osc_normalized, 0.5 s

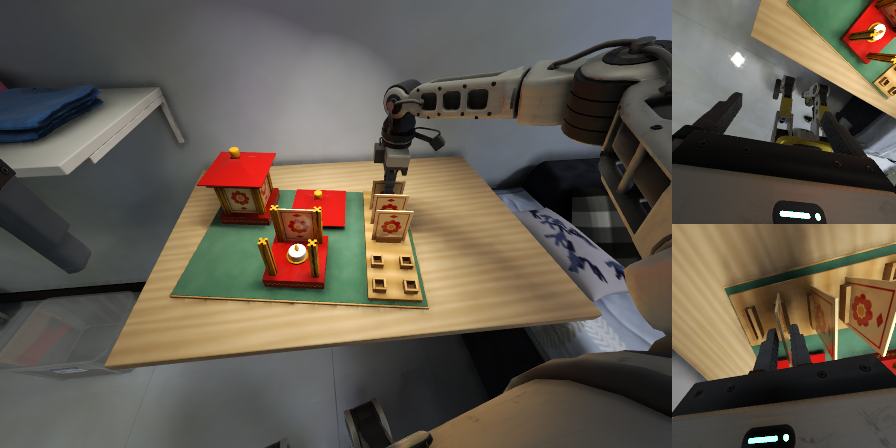R 540 -315 860, 0 0 -100, -93 37 0, 17. L 287 186 1089, 0 0 -100, 0 -100 0, 110. Base. Head -19 46. Camera 116 -27 1235, 66 -23 -72, -33 -94 0

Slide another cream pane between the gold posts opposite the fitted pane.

[0.000, -0.004, -0.009, 0.000, 0.000, 0.000, 1.00, 0.000, 0.000, 0.000, 0.000, 0.000, 0.000, -1.00, 0.000, 0.000, 0.000, 0.000, 0.000]
